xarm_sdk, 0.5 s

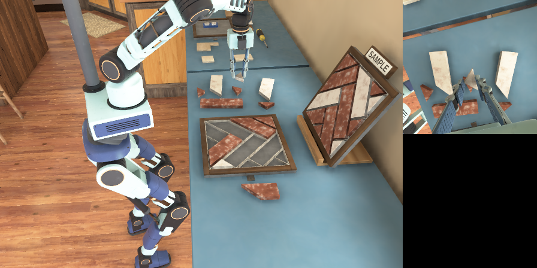R 507 44 941, 1 0 -100, 97 -25 1, 31. Base. Camera -28 -1061 1609, 24 74 -63, 94 -33 -3
arm.set_servo_cartesian([506.6, 43.6, 940.5, 179.7, -0.2, 75.5])
arm.set_gripper_position(192)
base.move(0.0, 0.0, 0.0)

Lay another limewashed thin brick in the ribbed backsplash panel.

arm.set_servo_cartesian([482.3, -96.4, 943.5, 180.0, 0.0, 47.4])
arm.set_gripper_position(130)
base.move(0.0, -0.2, 0.0)
